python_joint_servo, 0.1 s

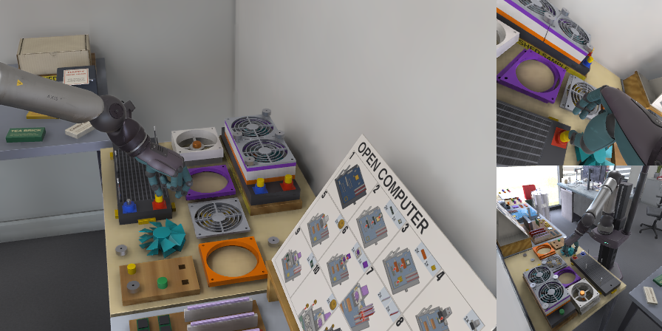R joints -27 14 -17 107 -29 31 55, 549 58 73, 1 1 -100, 93 -36 0, 27, tips 14 26 124, 24 68 126, 6 68 125, -10 40 66, -22 39 60. Torso joints 502. Base. Camera 245 -1001 848, 36 76 -54, 91 -41 2
arm.servo_j([-0.471, 0.253, -0.297, 1.860, -0.514, 0.533, 0.959])
arm.gripper.move(0.027)
arm.move_thumb(0.014, 0.026, 0.124)
arm.move_index(0.024, 0.068, 0.126)
arm.move_middle(0.006, 0.068, 0.125)
arm.move_ring(-0.010, 0.040, 0.066)
arm.move_little(-0.022, 0.039, 0.060)
torso.move(0.502)
base.move(0.000, 0.000, 0.000)

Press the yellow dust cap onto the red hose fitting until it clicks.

arm.servo_j([-0.487, 0.282, -0.312, 1.886, -0.552, 0.493, 1.011])
arm.move_thumb(0.015, 0.026, 0.124)
arm.move_index(0.024, 0.068, 0.125)
arm.move_middle(0.006, 0.069, 0.125)
torso.move(0.501)
